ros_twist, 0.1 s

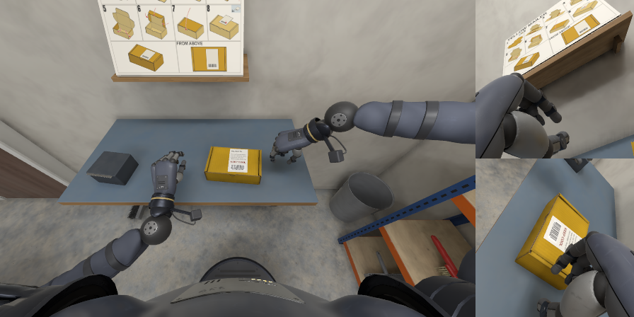R 464 -154 990, 10 -3 -99, 13 99 -2, 21, tips 15 22 124, 15 73 126, 6 43 75, -10 40 66, -21 39 59. L 457 185 1008, 89 -8 -44, -45 -9 -89, 5, tips 15 -33 124, 16 -61 125, 6 -44 74, -10 -40 66, -22 -39 59. Base. Head 0 52. Camera 124 -2 1435, 62 0 -79, 0 -100 0

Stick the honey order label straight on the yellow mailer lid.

right_twist: {linear: {x: 0.002, y: 0.006, z: 0.003}, angular: {x: 0.00, y: 0.00, z: 0.00}}
right_gripper: {position: 0.021}
right_thumb: {thumb_x: 0.000, thumb_y: 0.000, thumb_z: 0.000}
right_index: {index_x: 0.000, index_y: 0.000, index_z: 0.000}
right_middle: {middle_x: 0.000, middle_y: 0.000, middle_z: 0.000}
right_ring: {ring_x: 0.000, ring_y: 0.000, ring_z: 0.000}
right_little: {little_x: 0.000, little_y: 0.000, little_z: 0.000}
left_twist: {linear: {x: 0.000, y: 0.000, z: 0.000}, angular: {x: 0.00, y: 0.00, z: 0.00}}
left_gripper: {position: 0.004}
left_thumb: {thumb_x: 0.000, thumb_y: 0.000, thumb_z: 0.000}
left_index: {index_x: 0.000, index_y: 0.000, index_z: 0.000}
left_middle: {middle_x: 0.000, middle_y: 0.000, middle_z: 0.000}
left_ring: {ring_x: 0.000, ring_y: 0.000, ring_z: 0.000}
left_little: {little_x: 0.000, little_y: 0.000, little_z: 0.000}
cmd_vel: {linear: {x: 0.000, y: 0.000}, angular: {z: 0.00}}
head: {pan: 0.00, tilt: 0.00}
